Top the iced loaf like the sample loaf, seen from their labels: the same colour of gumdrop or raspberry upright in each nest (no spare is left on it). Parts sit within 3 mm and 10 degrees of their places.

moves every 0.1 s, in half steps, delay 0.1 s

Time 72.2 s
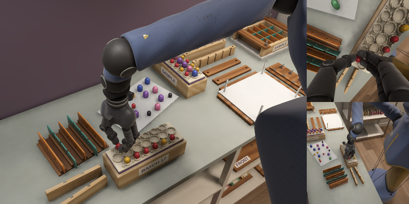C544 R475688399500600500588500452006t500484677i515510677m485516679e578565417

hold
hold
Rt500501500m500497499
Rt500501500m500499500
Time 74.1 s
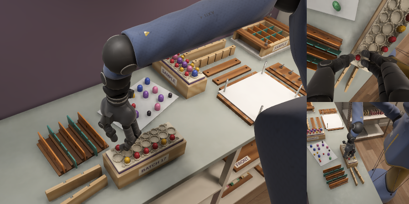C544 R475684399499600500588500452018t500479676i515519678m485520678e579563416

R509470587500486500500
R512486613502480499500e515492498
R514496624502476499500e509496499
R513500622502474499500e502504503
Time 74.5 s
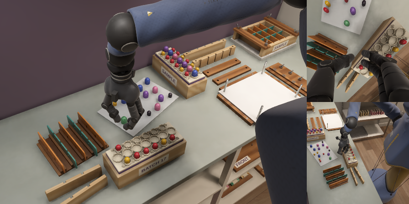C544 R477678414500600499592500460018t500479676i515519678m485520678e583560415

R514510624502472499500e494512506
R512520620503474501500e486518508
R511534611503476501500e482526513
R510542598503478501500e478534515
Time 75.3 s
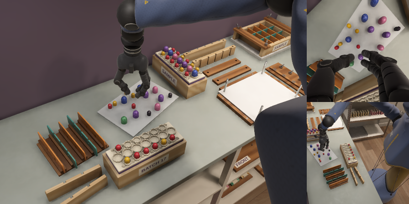C544 R483691464500600499600500495018t500479676i515519678m485520678e579569419

R498532508
R498520501
hold
hold
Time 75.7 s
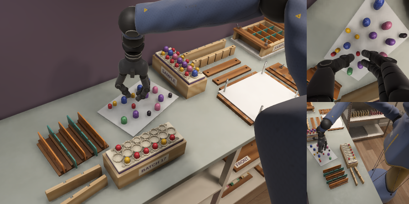C544 R483699468500600500600500497018t500479676i515519678m485520678e578573421

R498498497
hold
hold
hold
R499510498
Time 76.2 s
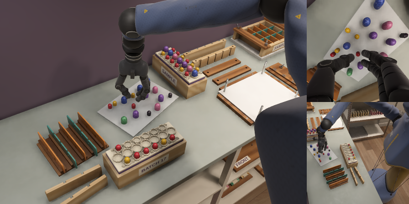C544 R483699468499600500600501497018t500479676i515519678m485520678e578574421

R499524498
R499530498
R499528498
R500524496
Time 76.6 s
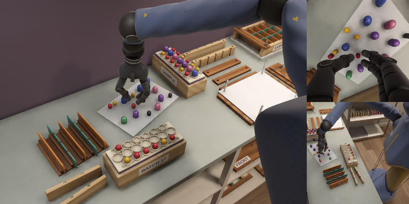C544 R483703468500600500600500497018t500479676i515519678m485520678e577577422

R500520496
R499514498
R499508498
hold
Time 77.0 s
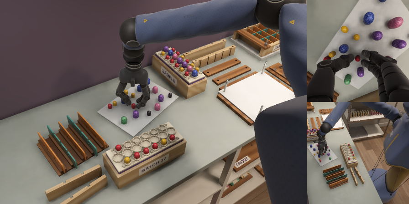C544 R483708468499600500600500497018t500479676i515519678m485520678e577580424

hold
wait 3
Rt500504500i500495500m500495500
hold
R498496497t500504500i500494500
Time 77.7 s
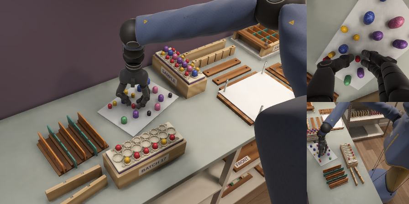C544 R483709468499600500600501497018t500479676i515519678m485520678e577580424

Rt500504500i500494500m500495500
Rt500499500i500494500m500501500
Ri500494500
Rt500502499i500499499m500497499
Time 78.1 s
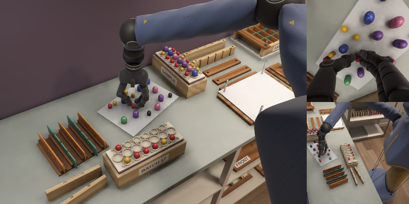C544 R483709467499600500600501497008t500483677i515511678m485516679e577580424

Rt500504499i500500499m500496499
hold
hold
Rm500496499
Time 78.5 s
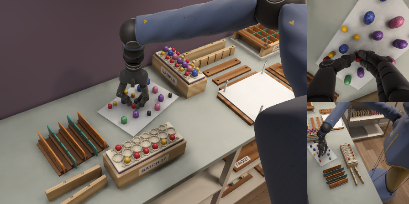C544 R483709467499600500600501497007t500483676i515509678m485516678e577580424

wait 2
R499494498
R499488498
R499476498
R498462497
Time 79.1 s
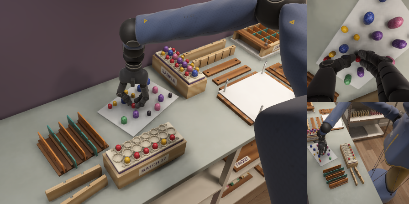C544 R483708468499600500600501497007t500483676i515510678m485516678e577579424

R497442488500504500500
R498426473499508498500
R498416448499514498500e512450477
R496416421500520500500
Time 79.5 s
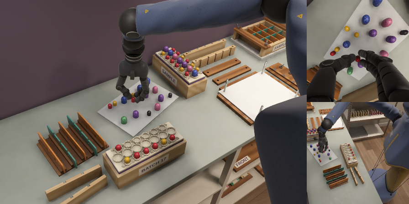C544 R483696465500600500600500494007t500483676i515510678m485516678e579572421

R498426400500524500500
R498442388499526498500
R496462380499526498500
R495478376497528499500
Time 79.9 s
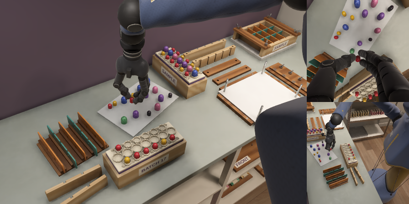C544 R483682448499600501598501479007t500483676i515510678m485516678e586562416

R497490379497526499500e506496499
R497498386497522499500e496496498
R495502399497518499500
R497508414497514499500
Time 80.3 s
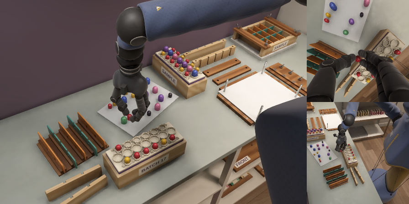C544 R483677419499600501591501459007t500483676i515510678m485516678e589559415

R499516434497508499500
R496522454497504499500
R497520474
R497516488
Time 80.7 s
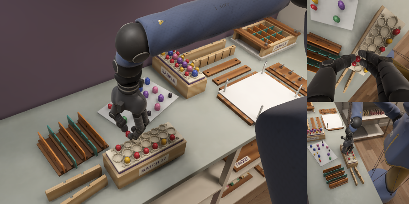C544 R483681405499600500588501452007t500483676i515510678m485516678e587561416

R499508494
hold
hold
hold
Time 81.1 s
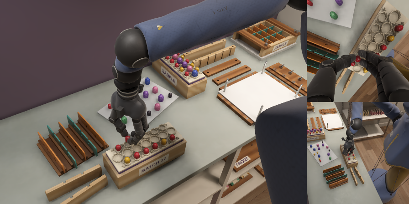C544 R483683403500600500588500452007t500483676i515510678m485516678e586563417

hold
R499506498
R499514498
R499516498
R499514498
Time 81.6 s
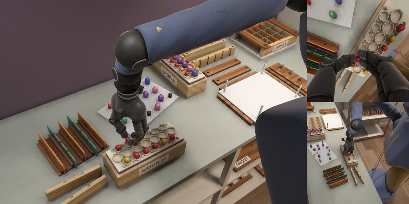C544 R483685403500600499588500452007t500483676i515510678m485516678e586564418

R498510497
R498506497
hold
hold
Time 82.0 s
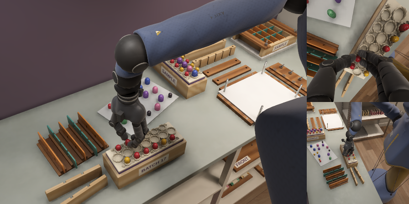C544 R483688403500600500588500452007t500483676i515510678m485516678e585566418

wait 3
Rt500501500m500498499
Rt500500499m500499500
Rt500498500i500502500m500502500
Rt500497500i500503500m500503500
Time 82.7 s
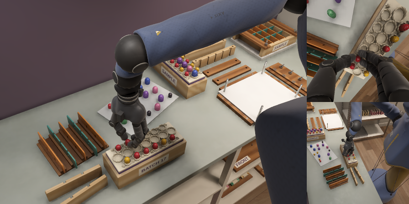C544 R483688403500600500588500452008t500482676i515510678m485516679e585566419

Rt500496500i500505500m500504500
Ri500507500
Rt500499500i500507500
hold
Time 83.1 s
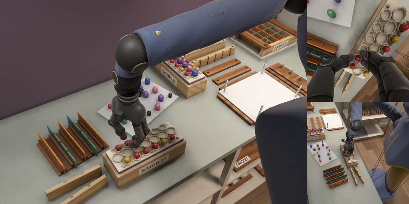C544 R483688403500600500588500452016t500478676i515515677m485520679e585566419

hold
hold
R499484498
R499468503m500500499
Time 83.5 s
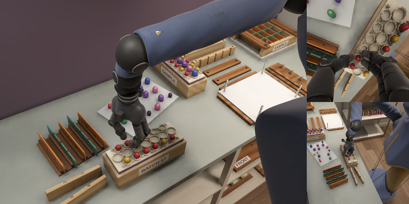C544 R483688403500600500588500452018t500479676i515519678m485520679e585566418

R500456523502504499500
R498456549502510499500e512478489
R498470580500516500500e512492497
R499484607500522500500e508508507
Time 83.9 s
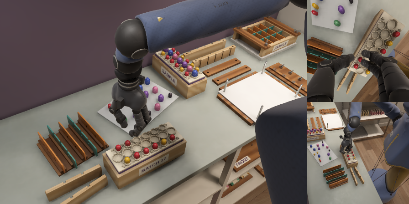C544 R483679411500600500585500447018t500479676i515519678m485520678e588561416

R501494617500526500500e502518511
R501498622502528499500e493522511
R500502620502530499500e486524512
R501506617503532501500e480528514
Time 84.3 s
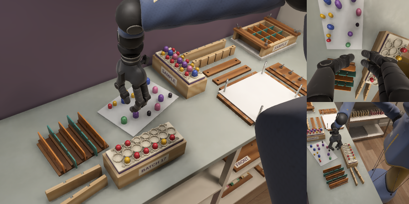C544 R483678438500600499573499432018t500479676i515519678m485520678e588564418

R502516619503532501500e474536515
R501526617502530499500
R500536608502526499500
R498542593504522500500
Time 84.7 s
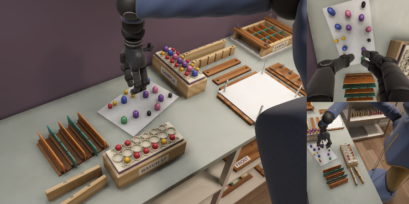C544 R484681462500600498557499418018t500479676i515519678m485520678e583571421

R500546572504518500500
R499546554504514500500
R498544536504510500500
R499540522
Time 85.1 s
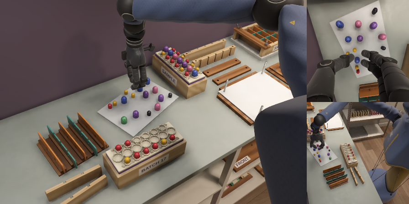C544 R484691479500600499545499411018t500479676i515519678m485520678e577581424

R500530507
R498518501
hold
R498500497
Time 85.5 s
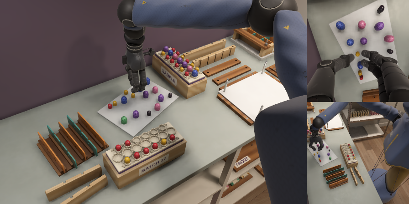C544 R484699483500600500543500410018t500479676i515519678m485520678e575586426

hold
hold
hold
R499510498
R499522498
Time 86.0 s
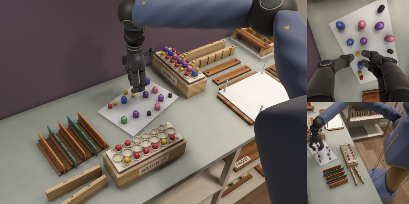C544 R484699483500600500543500410018t500479676i515519678m485520678e576586426

R499530498
R498530497
R498526497
R499518498
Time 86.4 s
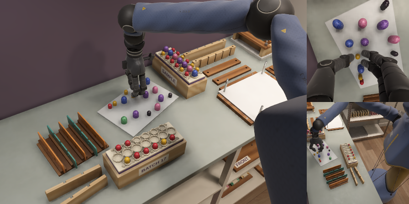C544 R484705483500600500543500410018t500479676i515519678m485520678e575590427

R499512498
R498506497
R498502497
hold
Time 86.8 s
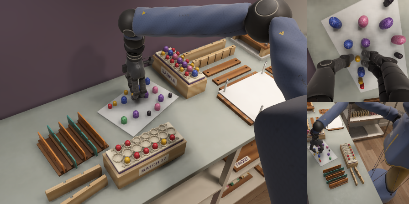C544 R483709483500600500543500410018t500479676i515519678m485520678e575592428

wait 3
Rt500505500i500496500m500496500
hold
R501498497t500505500m500496500
Rt500505500i500496500m500496500
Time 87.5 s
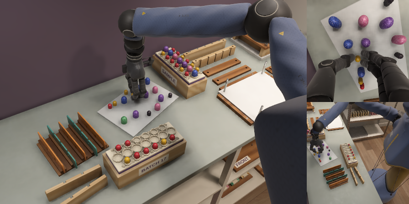C544 R483709483500600500543500410012t500482676i515517678m485517678e575592428

Rt500499500m500501500
Rt500499500i500496501
Ri500496501
Ri500496500
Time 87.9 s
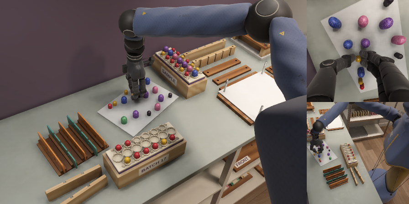C544 R484709483500600500543500410009t500483677i515513678m485517678e575592428

Rt500501500i500499500
Rt500503499i500499499m500498500
Ri500499499
Rt500503499
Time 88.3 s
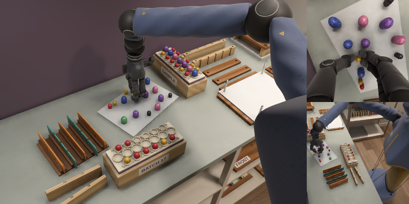C544 R484709483500600500543500410008t500483677i515510678m485518678e575592428

Rm500497499
hold
hold
R499494498e489498497
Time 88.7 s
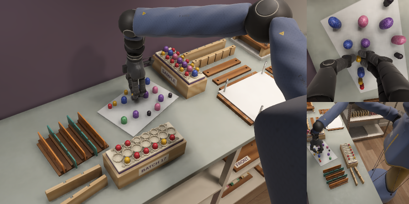C544 R484709483500600500543500410006t500485676i515509677m485517678e575592428

R499488498
R498476497
R497464495
R500446488500498500500
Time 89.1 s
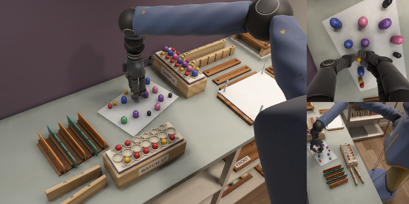C544 R484707483500600500543500410006t500485676i515509677m485517678e575590427

R502430476500494500500
R503420450500486500500
R503420422499478498500
R505430405499474498500
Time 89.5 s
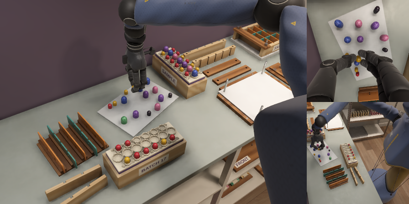C544 R484693477499600501548501412006t500485676i515509677m485517678e579580424

R505442393497470499500e536448482
R508458385497468499500e534454483
R509468379497468499500e533462485
R507482376497470499500e528474488
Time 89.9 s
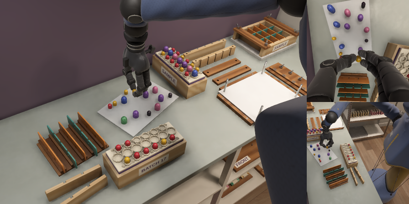C544 R486680454500600501566501425006t500485676i515509677m485517678e588567420

R505490377497470499500e522480490
R505498384497472499500e515488494
R506500395497476499500e510490497
R506504406497480499500
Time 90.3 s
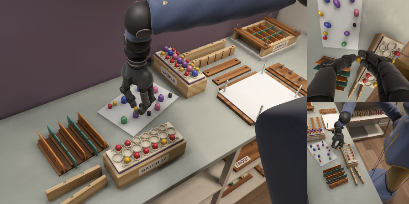C544 R488678428500600501581501442006t500485676i515509677m485517678e594561417

R505508421497486499500
R502516439497492499500
R500520456497496499500
R499518475
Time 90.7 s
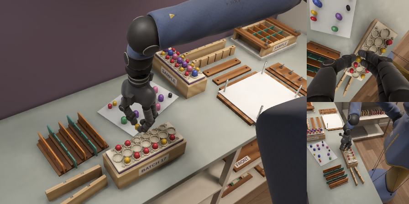C544 R490680411500600501587501451006t500485676i515509677m485517678e594560417

R498514489
R499506494
hold
R498498497
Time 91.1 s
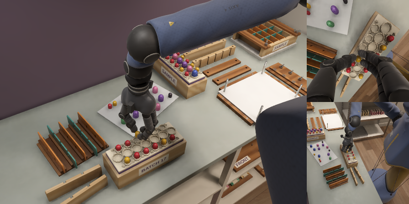C544 R490683408500600500587500452006t500485676i515509677m485517678e594562418

hold
hold
R497506499
R496514500
R496518500
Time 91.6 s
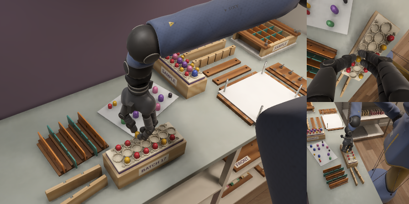C544 R490684408500600500587500452006t500485676i515509677m485517678e593563418

R497516499
R499510498
R501504497
hold
